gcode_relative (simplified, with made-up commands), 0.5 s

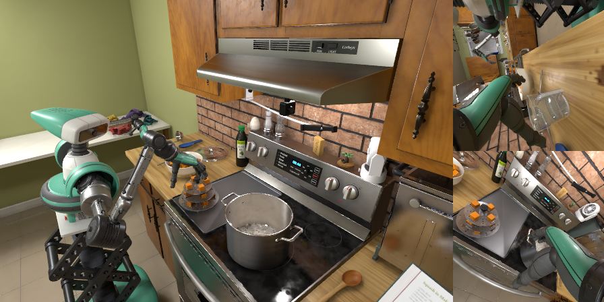R 329 -497 284, 0 0 -100, 100 0 0, 96, tips 15 -12 123, 21 106 124, 4 106 125, -13 107 122, -28 104 102. L 531 383 96, 64 -45 -62, 57 82 0, 96, tips 15 25 116, 21 -118 117, 4 -119 117, -12 -119 114, -29 -117 93. Base. Camera -34 -1263 784, 53 74 -42, 81 -59 -3

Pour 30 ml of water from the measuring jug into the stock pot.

T2 G91 G1 X37.9 Y-23.3 Z-35.7 A0.7 B-0.2 C0.5 S96.0
